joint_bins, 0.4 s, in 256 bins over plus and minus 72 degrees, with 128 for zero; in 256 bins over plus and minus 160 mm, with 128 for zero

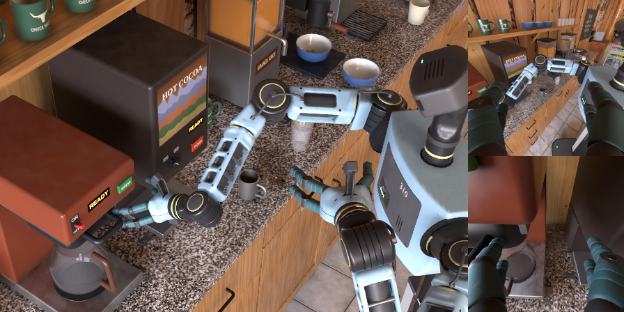R joints 97 16 -122 75 -139 83 26, 672 -221 300, 66 -62 -43, -68 -73 1, 112, tips 19 -65 132, 19 66 131, -19 66 131, -19 -66 131. L joints 72 47 -12 107 -46 88 -104, 335 141 685, -7 -95 -30, -100 7 1, 112, tips 19 66 131, 19 -66 131, -19 -66 131, -19 66 131. Torso joints 916. Camera 702 971 1547, -16 -72 -68, -98 18 4

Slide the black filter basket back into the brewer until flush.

131 122 133 151 133 152 141 255 128 127 127 128 128 128 128 128 128 128 128 128 127 130 130 130 130 128 129 255 128 128 128 128 128 128 128 128 128 128 128 128 128
